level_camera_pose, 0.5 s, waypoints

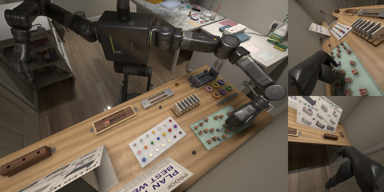R -545 452 495, 0 100 0, -15 0 -99, 96, tips 15 -12 123, 21 106 124, 4 106 125, -13 107 122, -28 104 102. L 456 630 298, -5 100 -2, 88 5 47, 10, tips 15 -29 124, 15 -64 125, 6 -43 74, -10 -40 66, -21 -39 60. Base. Camera 694, 0 81 59, 100 0 0
R364613374500600500485500401096t500500500i500500500m500500500r500500500l500500500 L614657325495600498588505547010t500500500i500500500m500500500r500500500l500500500 B500500500

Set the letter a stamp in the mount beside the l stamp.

L614666324496600498587504548010t500499500
